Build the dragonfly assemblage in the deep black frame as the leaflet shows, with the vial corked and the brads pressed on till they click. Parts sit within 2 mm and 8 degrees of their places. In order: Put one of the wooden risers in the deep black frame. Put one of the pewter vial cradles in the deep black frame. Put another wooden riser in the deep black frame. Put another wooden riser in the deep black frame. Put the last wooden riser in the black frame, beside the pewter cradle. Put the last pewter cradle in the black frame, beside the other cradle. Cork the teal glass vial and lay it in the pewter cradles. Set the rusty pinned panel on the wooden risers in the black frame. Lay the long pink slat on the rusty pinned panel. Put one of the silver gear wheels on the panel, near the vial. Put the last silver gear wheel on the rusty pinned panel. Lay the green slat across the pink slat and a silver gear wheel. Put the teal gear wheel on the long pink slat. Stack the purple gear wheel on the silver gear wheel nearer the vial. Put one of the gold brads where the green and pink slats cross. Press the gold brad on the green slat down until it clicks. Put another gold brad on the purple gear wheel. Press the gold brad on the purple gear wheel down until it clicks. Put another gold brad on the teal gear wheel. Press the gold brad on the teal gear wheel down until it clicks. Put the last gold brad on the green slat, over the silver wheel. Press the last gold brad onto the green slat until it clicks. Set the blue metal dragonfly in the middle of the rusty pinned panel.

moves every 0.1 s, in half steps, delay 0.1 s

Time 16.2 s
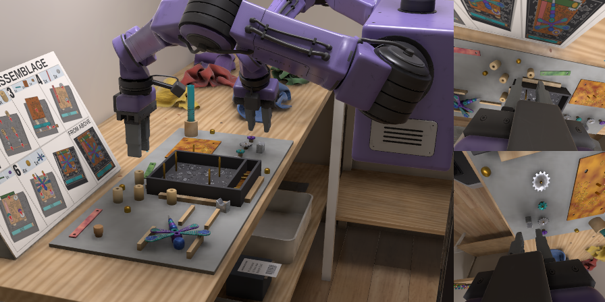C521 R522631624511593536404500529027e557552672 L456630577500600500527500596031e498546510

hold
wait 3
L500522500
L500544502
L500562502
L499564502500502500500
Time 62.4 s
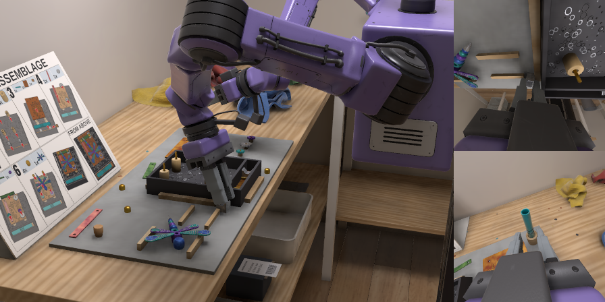C521 R487624651424547545551500586032e564537671 L502642546532593480553500585014e498546488

hold
L500496500500500500495
L500482500
L500462500
L501442506500498500500
L505430513500494500500e515468492
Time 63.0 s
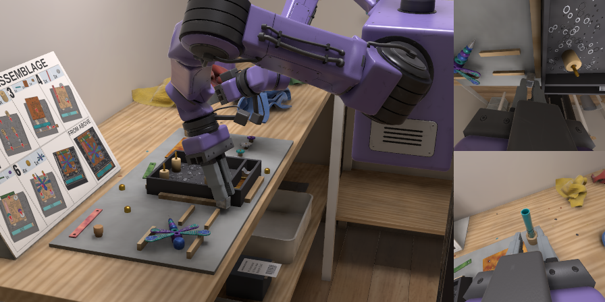C521 R486624651424547545551500586032e564537671 L502638546532593480553500585014e499544487

L516444533500484500500
L528466555500474500500
L536490570500466498500
L535502574500464500500
L529506561500470500500e495502538
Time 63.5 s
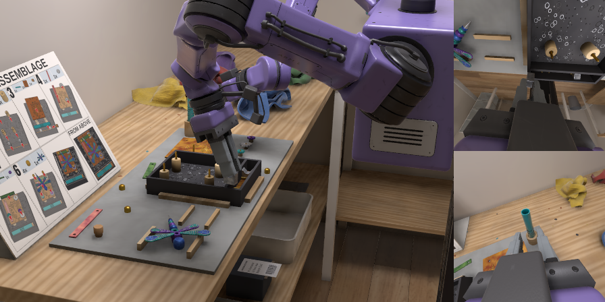C521 R487624651424547545551500586032e564537671 L507630555534593485540500592014e501538490

L521506544500478500500
L512504524
hold
hold
hold
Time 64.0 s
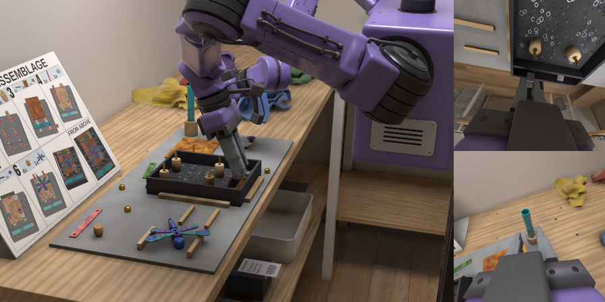C521 R487624651424547545551500586032e564537671 L510631562536593489528500596014e500539496

hold
L500500500
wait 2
L500502500500498500500
L500506500
L500510500500496500500
L500512500
L500512500
L500512500
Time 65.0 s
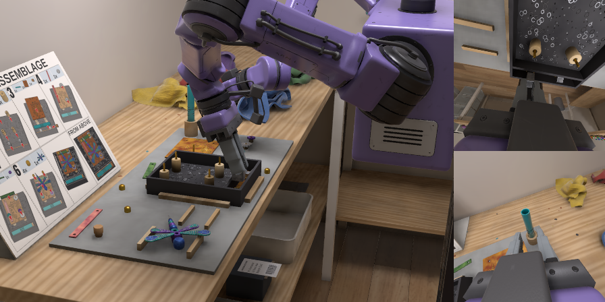C521 R487624651424547545551500586032e564537671 L510632562536593490527500596014e500539496

L500512500
L500514500
L500514500
L500514500
L500512500
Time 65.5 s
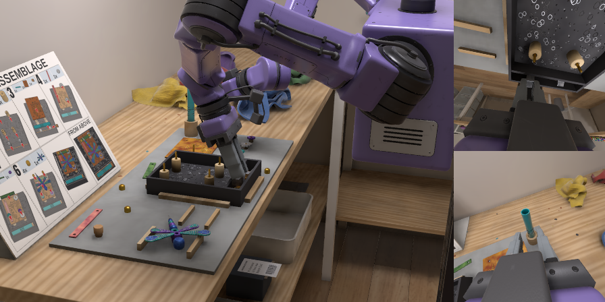C521 R487624651424547545551500586032e564537671 L510635563536593490527500596014e499540497

L500512500
L500512500
L500512500
L502510500
hold
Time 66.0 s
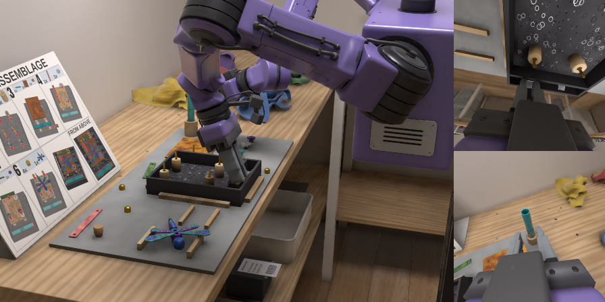C521 R487624651424547545551500586032e564537671 L510638563536593490527500596014e499542498

hold
hold
L500500500
hold
L500500500500500500510
L500500500500500500508
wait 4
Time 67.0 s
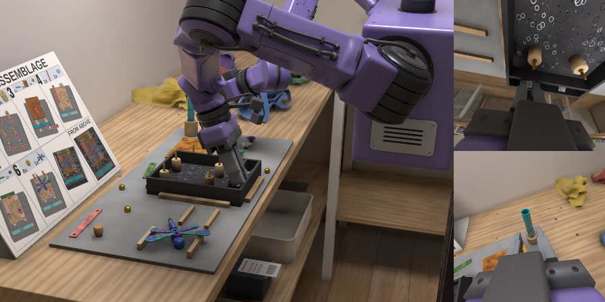C521 R487624651424547545551500586032e564537671 L510639563536593490527500596014e499542498

L500496500
L500480500
L500460498e508482484
L495444495500500502500e513476476
L483440490
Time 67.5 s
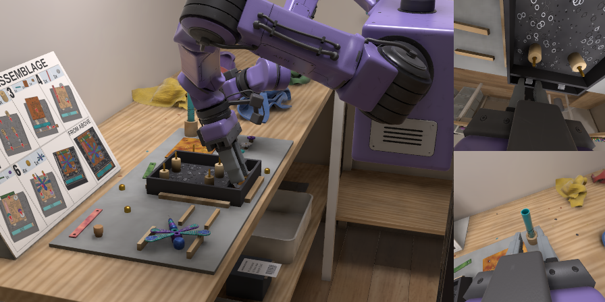C521 R486624651424547545551500586032e564537671 L510636563536593490526500596022e499541497

L458456473501500506500
L433476455503500512500
L409494438506500515500
L396502429506502517506e509508434
L389504424504502517500e507514435
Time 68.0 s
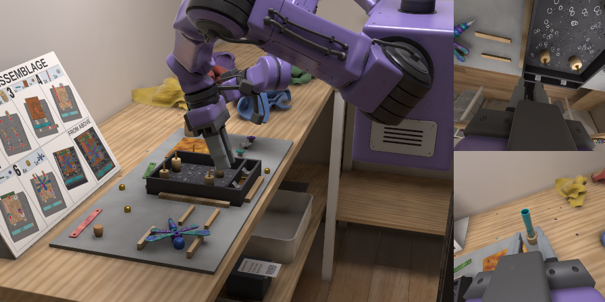C521 R487624651424547545551500586032e564537671 L501628556531595492526500596022e502537489

L386504423505502519500e507518436
L386504423505500519500e508518442
L386504423505500519500e509520446
L386504423505500519500e509522452
L386506423505500519500e508524457
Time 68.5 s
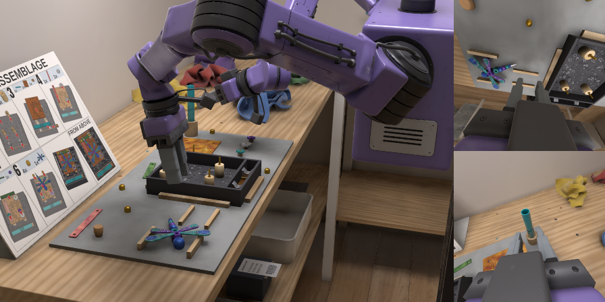C521 R487624651424547545551500586032e564537671 L478629541519598495527499596028e504540476

L386504423505500519500e507524461
L389504424505502519500e504526468
L398504430502502518500e504522474
L411504439502500516500e502522481
L433502455503500512500
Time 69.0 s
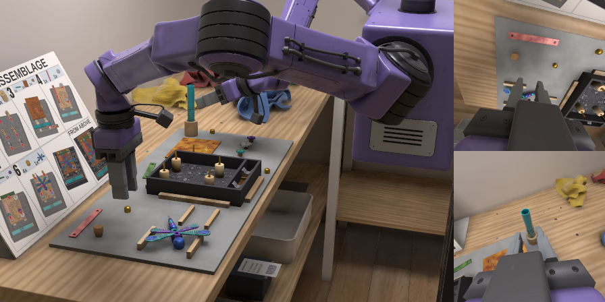C521 R487624651424547545551500586032e564537671 L455630525506600499528499596028e505545468

L453502468502500510500
L473502484
L488500493
hold
hold
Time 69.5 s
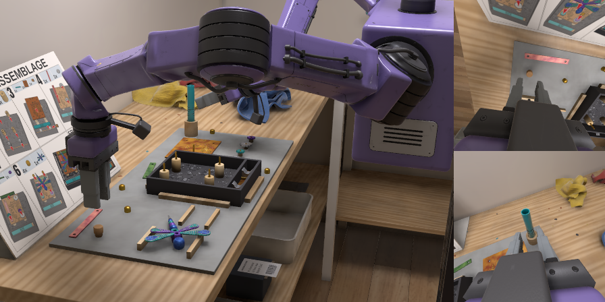C521 R487624650424547545551500586032e564537671 L445630518500600500528500596028e505548466

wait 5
L500498502
hold
hold
hold
R491498506
R481498513
R472498519
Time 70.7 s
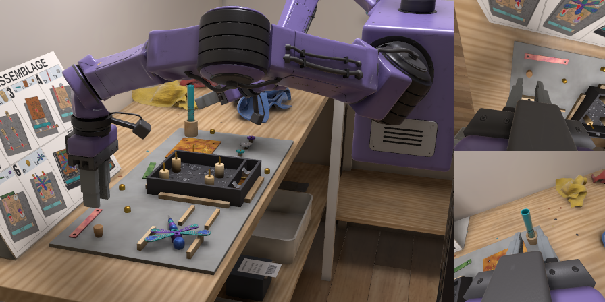C521 R486624651424547545551500586032e564537671 L445630519500600500528500596028e505548466

R470500520
R473500517
R479500513 L500502500
L500514500
R493500504500500500480 L498528500
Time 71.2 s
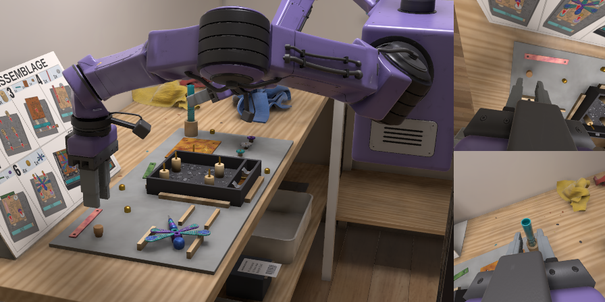C521 R481623654424547545551500586032e564537670 L445630519500600500528500596028e505548466

L499546502
L499558502
L500556500
R500498500 L500548500
R500484500500500500495 L500536500
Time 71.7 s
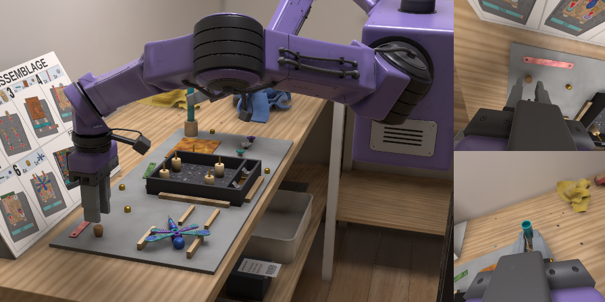C521 R480623655424547545551500586017e563537670 L445639519500600500528500596028e503551468

R500466500 L500528500
R502438500 L500516500
R501416498 L500508500500500500472
R503414487500498500500
R503428470500496500500
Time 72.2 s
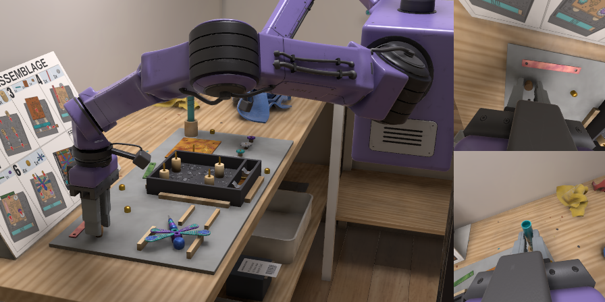C521 R480615655424547545551500586017e568533670 L445644519500600500528500596016e502552469

R506454439500490500500
R506478408500482500500 L500496500
R508492383500478500500 L500478500e506496490
R511498368500474500500 L500454500
R513500361500472500500 L500418500
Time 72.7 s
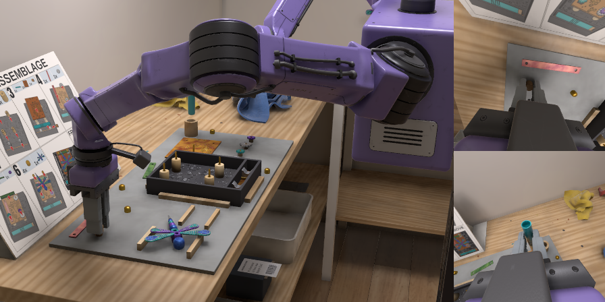C521 R481606642421547539544500590017e570526666 L445644519500600500528500596016e502552469

R513500361498472500500 L503390503500502500500
R513500361498472500500 L515378519500512500500e522454488
R513500361498472500500 L530386540500526500500e517460496
R513500361500472500500 L550410568500544498500
R513500361500472500500 L566434591500558498500
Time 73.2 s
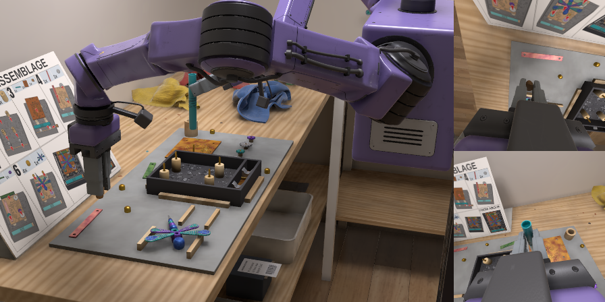C521 R484606613415547523526500596017e560524656 L447623522499600500533500594016e506545467

R511500361500472500500 L578450607500568500500
R510502366500474500500 L583458613500572500500e492478541
R510504380500476500500 L584460617500574500500e489480546
R510510399500480500500 L584462617500576498500e487484555
R506532433498486500500 L584462615500576500500e486482561
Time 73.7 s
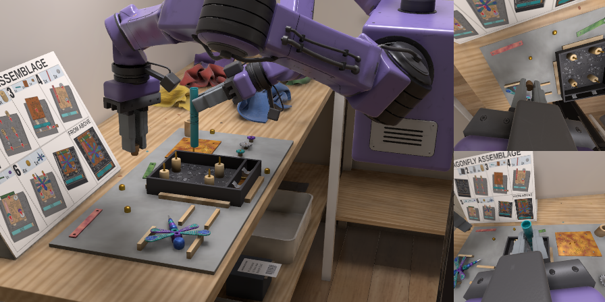C521 R486606586412547508508500600017e551523641 L462612542500600500572500570016e506539473

R504554464 L583464613500572500500e487484565
R502566485 L578470607502560500500
R501566496500498500500 L569482596501544498500
R502554500 L562494586501528498500
R500538500 L555502575
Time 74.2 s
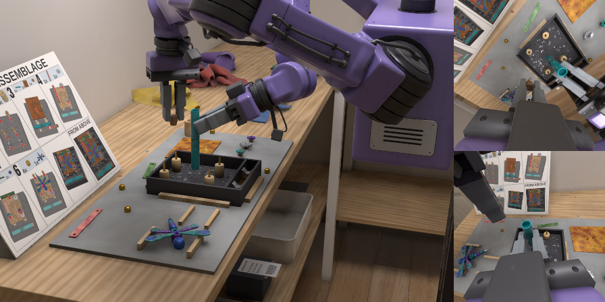C521 R487616577412547502502500600017e543529634 L478605565500600500595500530016e503535486

L543506559e498496550
R502510500 L533506543e498500535
L519504526e497504521
L509502512
R500500500
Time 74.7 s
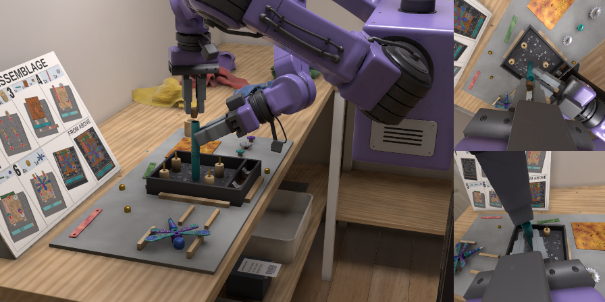C521 R487621577412547502502500600017e541533632 L486606577500600500597500524016e502534496

hold
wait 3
L500502500
L500506498
L500510498
L500512498
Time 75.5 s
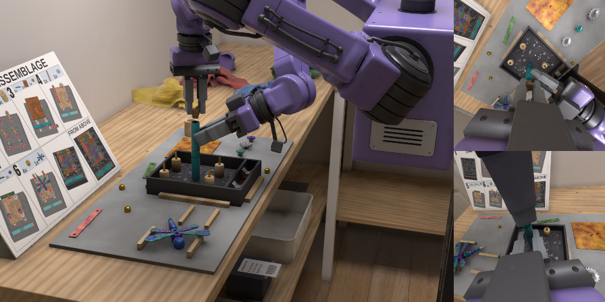C521 R487621577412547502502500600017e541533632 L486607577500600500597500524016e502534497

L500514500
L500514500
L500514500
L500514500
hold
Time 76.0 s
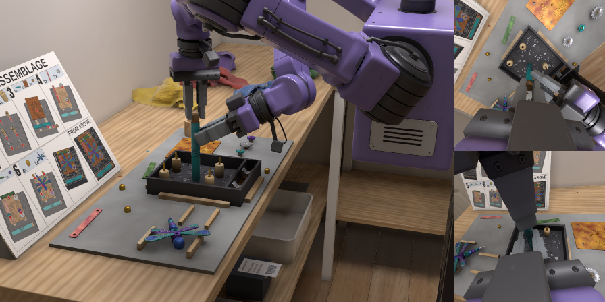C521 R487621577412547502502500600017e541533632 L486609577500600500597500524016e502535497

hold
L500504500
hold
hold
L500500500500500500510
L500500498500500500507
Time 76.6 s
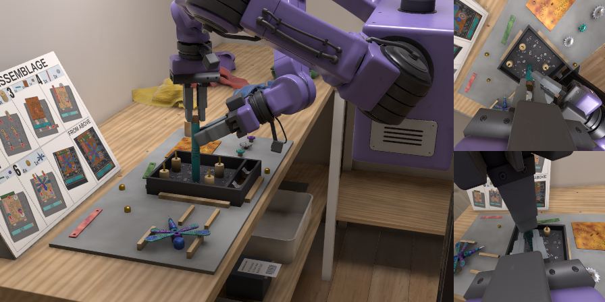C521 R487621577412547502502500600017e541533632 L486611577500600500597500524016e501536497

hold
L500500500
L500498500
L500488500
L500478498
L500478498
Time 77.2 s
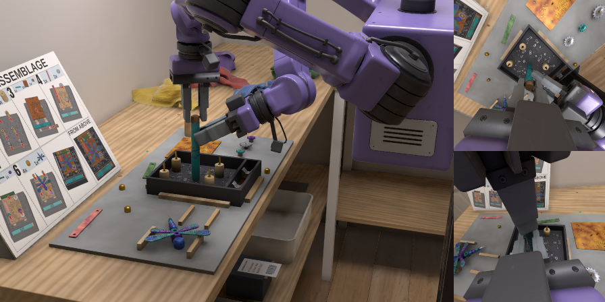C521 R487621577412547502502500600017e541533632 L486610577500600500597499524023e502536497

hold
hold
hold
L500500500500500500477
hold
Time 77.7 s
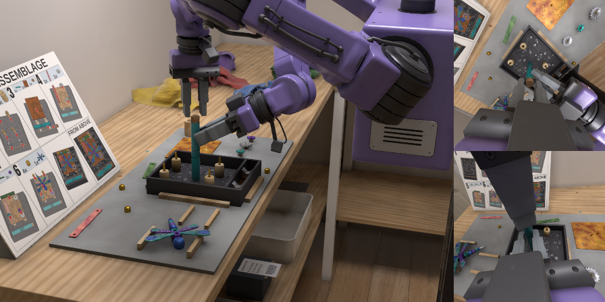C521 R487621577412547502502500600017e541533632 L486608577500600500597499524023e502534496

hold
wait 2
L500504500
L500508500
L500516500
L502522500
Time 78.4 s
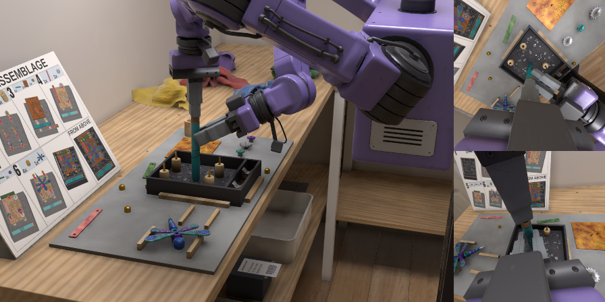C521 R487621577412547502502500600017e541533632 L486608577500600500597500524000e502535496

L502524500
L502528500e492516502
L500528500
hold
L498528499
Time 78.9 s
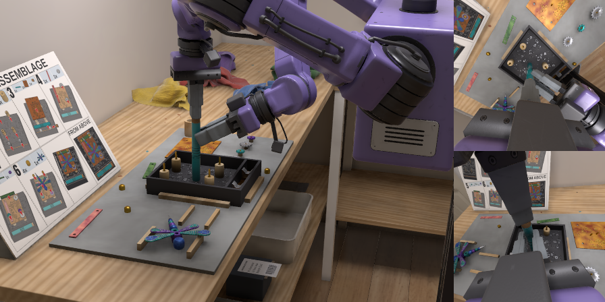C521 R488621577412547502502500600017e541533632 L486609577500600501597500524000e502535496

L498528499498500499500
hold
hold
L498508499
L497490497
L493480481
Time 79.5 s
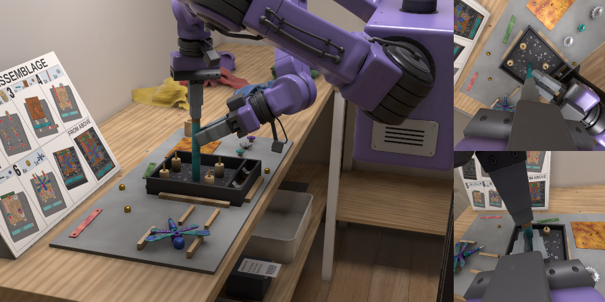C521 R488621577412547502502500600017e541533632 L486609577500600500597500524000e502535497

L489470462
L476472428500502500500e508500430
R502496500 L459484401500506500525e507514410
R500480500 L435512394500512500500e500534409
R498458499 L414536402500520500500e496548425
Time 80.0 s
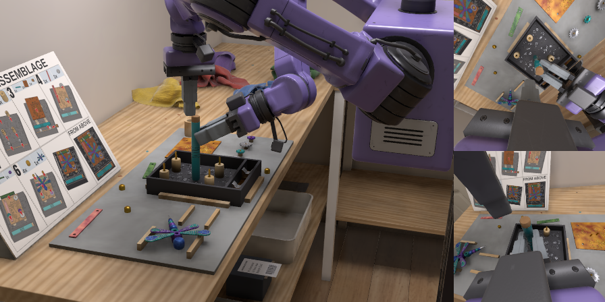C521 R488621577412547502502500600017e541533632 L483605567500600500597500523009e503535487

R500432500 L400554413500528500500e489558445
R502418501495504497500 L394560421498532500500e488560460
R511434501483518490500 L393564423499534502500e487560470
R516462500470532480500 L391566424499534502500e487562479
R521490501460544471500 L391566424500534502500
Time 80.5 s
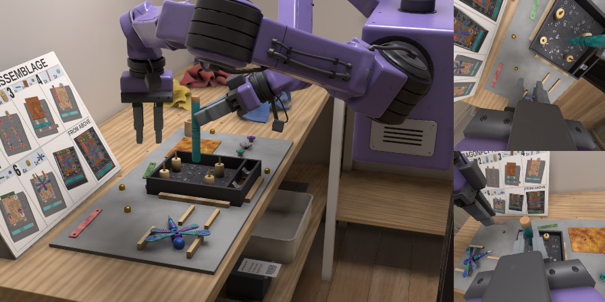C521 R488609577413549503505503600017e547525636 L464614549500600500600500505025e502546475

R523506501455550466500 L391566426500532502500
R527512502450552465500e502508518 L401560434500530502500
R529514501450554463500e502510524 L414550445499526502500
R529514501448554463500e501514529 L436538458499520502500
R529514501450554463500e501514531 L456526472499514502500
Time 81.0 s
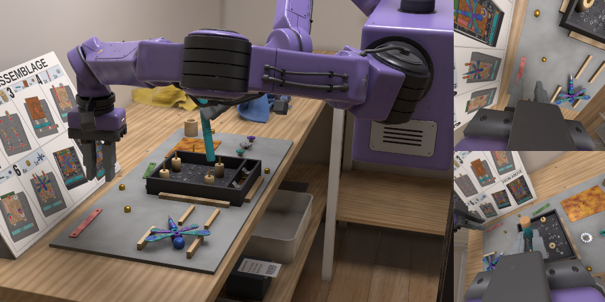C521 R493609577429569512541527587017e549525639 L443627534500600500598500482025e499556474

R527514502450554463500 L476514485
R529514501450554463500 L488506495
R528514504448556463500
R530514503448556463500
R529514501448554463500e519504536
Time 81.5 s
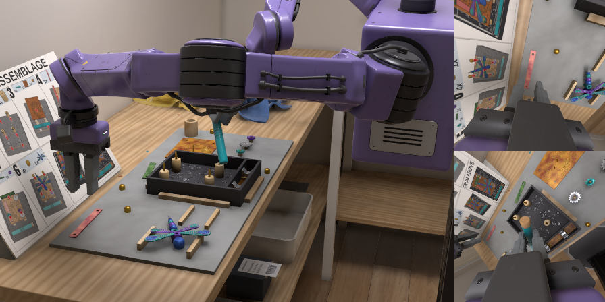C521 R499611578454589506577537552017e550527646 L437630530500600500597500476025e498559475

R529514501450554463500e526492529
R527512502450554463500e529488528
R527512502448554463500e528496532
R527514502448554463500e528504538
R529520501450552465500e524512539
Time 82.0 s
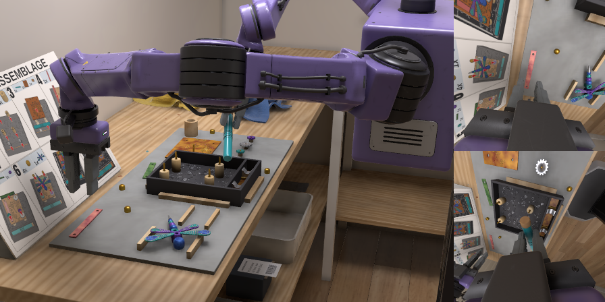C521 R504614578478596485597523505017e555527653 L437630531499600500597501476025e498559475

R529536499460544471500e513514528
R530554497470532479500e502506510
R529570493483518488500e489492480
R527574493e481482457
R521564495e480480451
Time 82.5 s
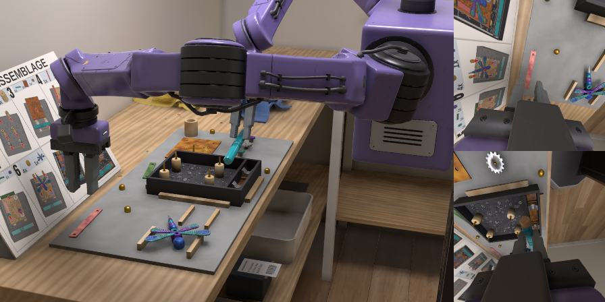C521 R510623578489593464596501474017e557528657 L437630531499600500597501476025e498559475

R516548496e482484459
R510530500e489492474
Re495496487
hold
hold
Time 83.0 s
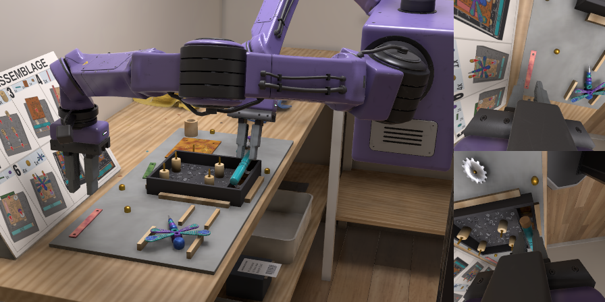C521 R513632577489592463596500472017e554526650 L437630531499600500597501476025e498559475

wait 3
R500502500
R500506500e498496492
R500510500e497494486
R500512500e496494483
R500512500e494494483
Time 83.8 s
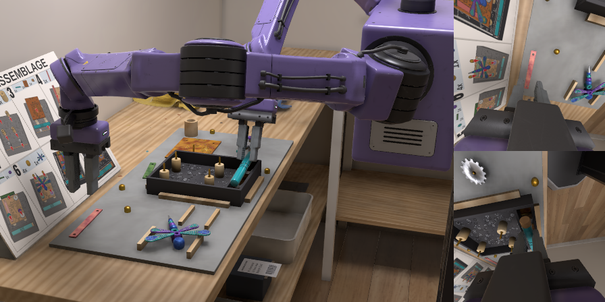C521 R513633577489592463596500473017e553525649 L437630531499600500597501476025e498559475

R500512500e494494483
R500512500e494494483
R502512501e494496483
R500510500e495496487
Re498498490
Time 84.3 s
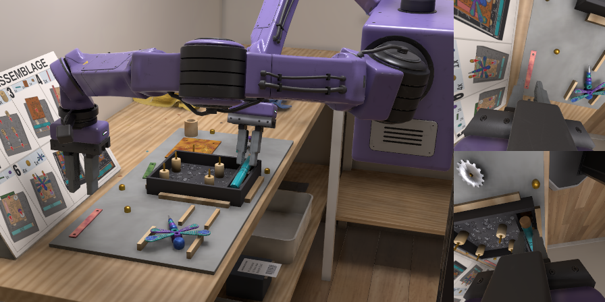C521 R513636577489592463596500472017e552524645 L437630531499600500597501476025e498559475

hold
hold
hold
hold
R500500500500500500510
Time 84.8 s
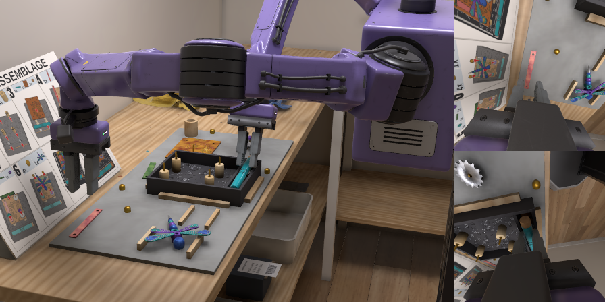C521 R513637577489592463596500473017e552524644 L437630531499600500597501476025e498559475

R500500500500500500509
hold
hold
R502490500
R502470500e519482502
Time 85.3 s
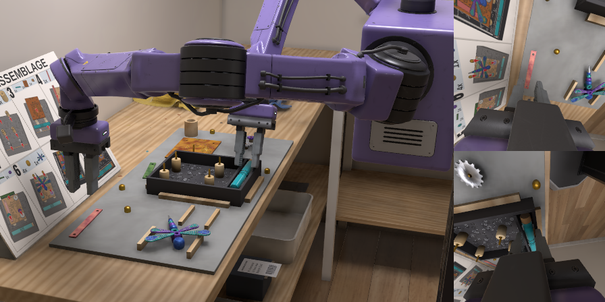C521 R513637577489592463596500473026e552524645 L437630531499600500597501476025e498559475

R499452504502500500500e530472505
R493442512504498499500e535470508
R479452534508494498500e529476507
R461474561514488497500e516490508
R445494586520484497500e501506514
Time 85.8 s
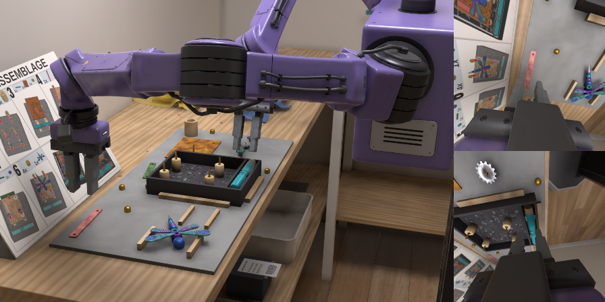C521 R512628580490593465597501474026e557520646 L437630531499600500597501476025e498559475

R435504603524480496500
R429508612526480496493
R428510617528478495500
R428510619528478497500
R428510619528478497500e475532506
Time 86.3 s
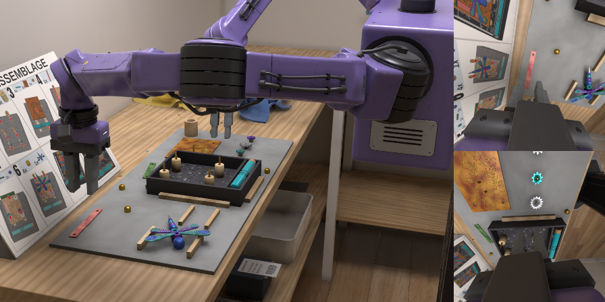C521 R498628601497598480599501488019e556523649 L437630531499600500597501476025e498559475

R431510612528480497500e474532502
R437508602526482498500e473532500
R448506583522484499500
R463504560516488498500
R476502537510492500500
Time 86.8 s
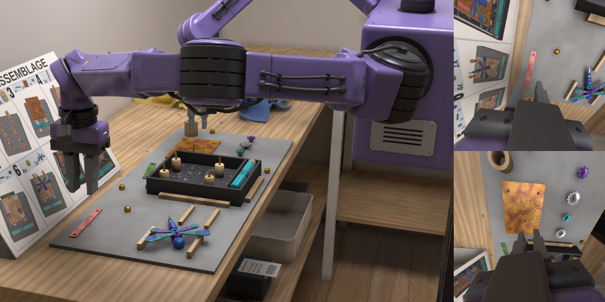C521 R485630622500600497600500502019e551529650 L437630531499600500597501476025e498559475

R488500519
hold
R499500502
hold
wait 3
R500516500
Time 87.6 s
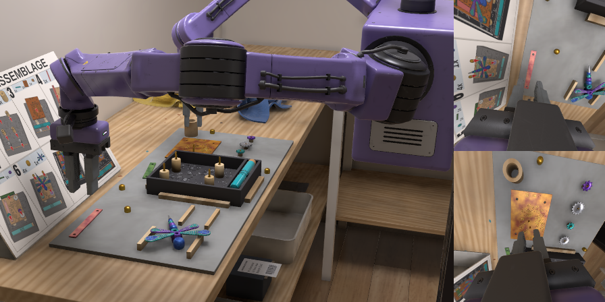C521 R482630625500600500600500504019e549530649 L437630531499600500597501476025e498559475

R500532500
R500554500
R500564500
R502564500
R502554500e484528500
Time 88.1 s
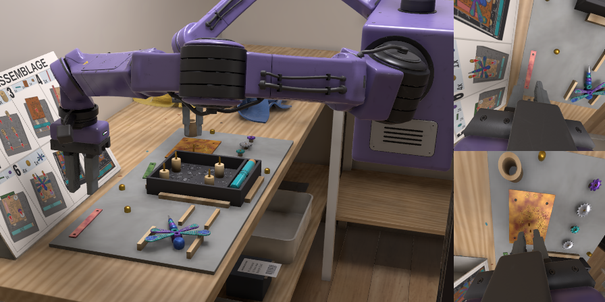C521 R482637625500600500600500504019e547534648 L437630531499600500597501476025e498559475

R502540500e488524503
R500530500
R500518500
R500508500500502500482
hold
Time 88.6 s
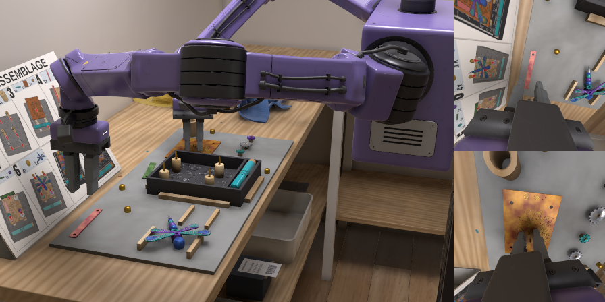C521 R482646625500600500600500504019e544538648 L437630531499600500597501476025e498559475

hold
hold
R500498500
R500482500
R500460500
R500430500
